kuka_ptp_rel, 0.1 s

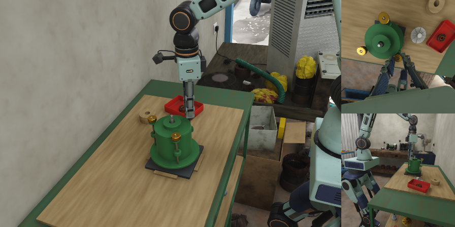R joints -17 14 -15 108 4 58 -26, 465 34 177, 0 0 -100, 46 -89 1, 25. Torso joints 376. Base. Camera 203 735 683, 35 -75 -57, -92 -37 -7

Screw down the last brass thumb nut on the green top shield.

PTP_REL {A1 -2.79, A2 0.34, A3 -3.28, A4 -0.06, A5 1.01, A6 0.04, A7 11.76}
GRIP(13.2)
